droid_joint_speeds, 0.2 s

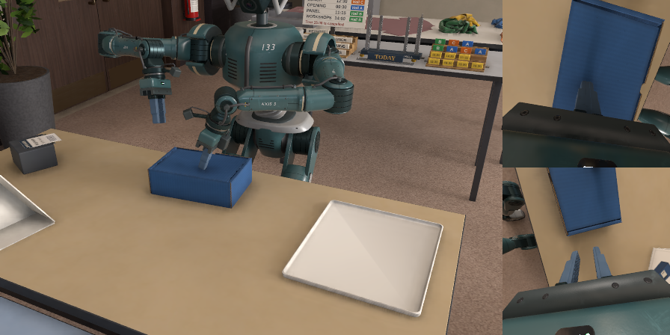R joints 101 58 -89 123 90 -77 -29, 427 -172 174, 29 22 -93, 95 6 31, 26. L joints 87 26 -88 88 95 -71 -26, 507 20 95, 5 -35 -93, -100 -8 -3, 0. Torso joints 303. Base. Camera 1597 649 709, -82 -36 -45, -40 92 -1

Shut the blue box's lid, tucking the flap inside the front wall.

[0.13, 0.25, -0.09, -0.13, -0.01, -0.03, -0.38, 0.76, 0.07, 0.01, 0.04, 0.02, 0.06, -0.07, 0.02, 1.00, -0.001, 0.000, 0.000, 0.00]
